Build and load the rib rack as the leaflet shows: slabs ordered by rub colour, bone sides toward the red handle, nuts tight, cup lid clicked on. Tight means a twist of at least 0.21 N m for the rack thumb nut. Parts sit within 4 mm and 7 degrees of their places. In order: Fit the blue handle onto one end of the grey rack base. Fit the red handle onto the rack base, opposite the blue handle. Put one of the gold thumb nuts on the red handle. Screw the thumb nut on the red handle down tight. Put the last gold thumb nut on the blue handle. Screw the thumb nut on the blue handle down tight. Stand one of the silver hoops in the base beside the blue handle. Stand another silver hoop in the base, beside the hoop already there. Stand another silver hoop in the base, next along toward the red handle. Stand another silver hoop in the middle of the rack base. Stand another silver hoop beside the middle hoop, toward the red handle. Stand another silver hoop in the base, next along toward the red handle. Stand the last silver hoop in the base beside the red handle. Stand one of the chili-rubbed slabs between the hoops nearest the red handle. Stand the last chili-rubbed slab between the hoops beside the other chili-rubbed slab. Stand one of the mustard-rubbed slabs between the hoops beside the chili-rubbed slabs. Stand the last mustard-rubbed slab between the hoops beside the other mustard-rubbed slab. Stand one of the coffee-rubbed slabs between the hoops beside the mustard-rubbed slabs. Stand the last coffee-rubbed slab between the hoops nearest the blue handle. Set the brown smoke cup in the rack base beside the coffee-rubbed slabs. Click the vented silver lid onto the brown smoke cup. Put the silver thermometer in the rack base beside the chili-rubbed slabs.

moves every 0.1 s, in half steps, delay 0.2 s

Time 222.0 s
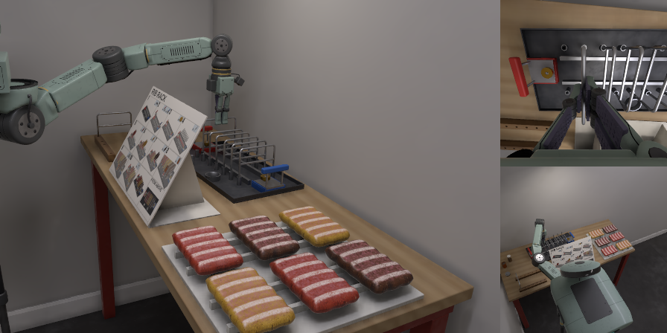C519 R480590627500600500553500415004e391547620

R500512500
R500512500
R500510500
R500510500
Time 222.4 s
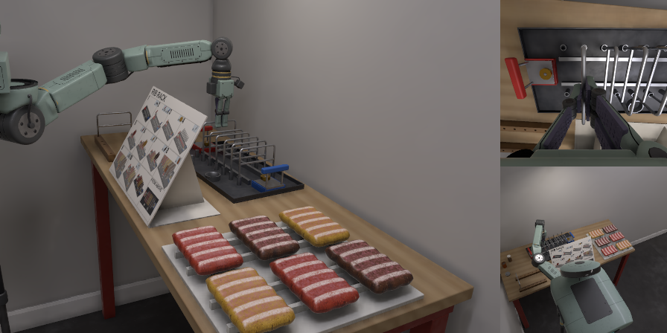C519 R480593627500600500553500415004e391548620

R500512500
R500512500
R500510500
R500510500
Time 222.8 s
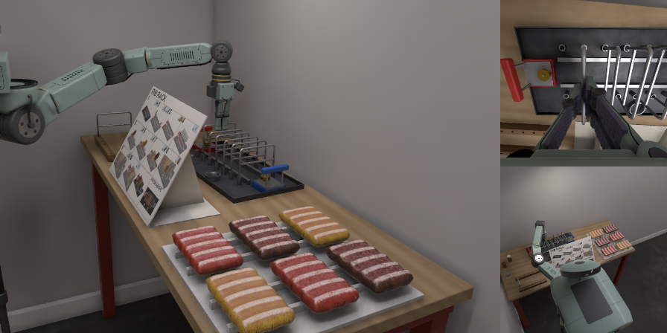C519 R480595627500600500553500415004e391549621

R500512500
R500512500
hold
hold
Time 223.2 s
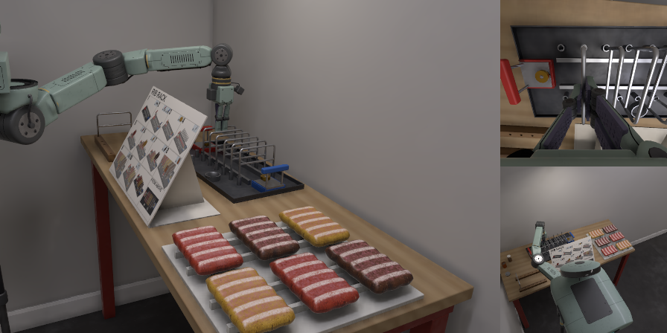C519 R480597627500600500553500415004e391550621

R500504500500500500514
hold
hold
R500500500
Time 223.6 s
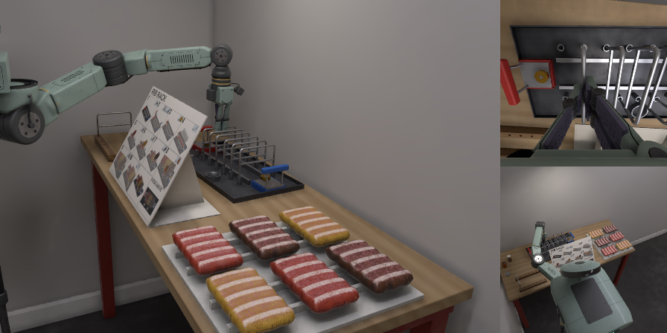C519 R480598627500600500553500415009e391550621

hold
hold
hold
hold
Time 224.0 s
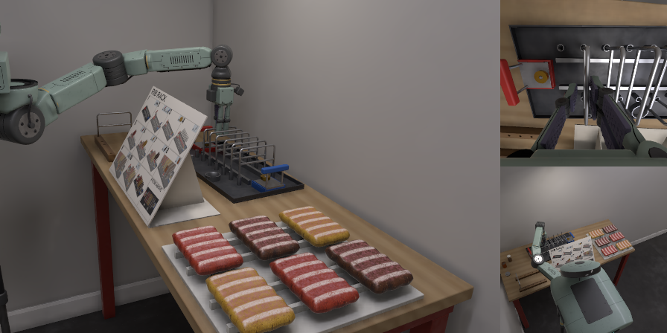C519 R480598627500600500553500415020e390550622

R500472500
R500442500
R493418502
R482410508500502500500
R457416516
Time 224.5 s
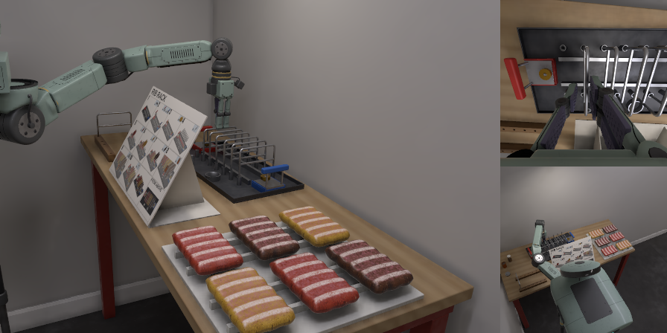C519 R479588627500600500553500415020e391546619

R434430527
R413458536500502502500
R404480538
R399498541500502500500
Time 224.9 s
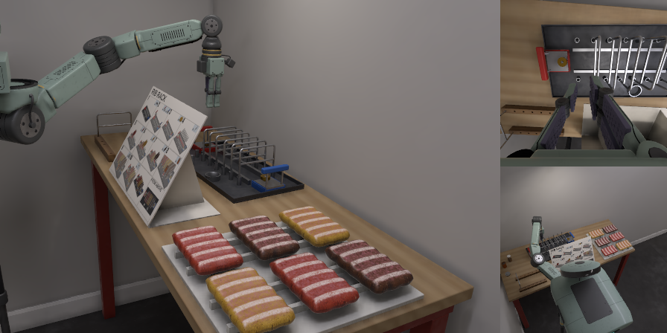C519 R467573632500600500551500414020e381538621

R401508542500502500500
R399518541
R402522540498502501500
R402524540
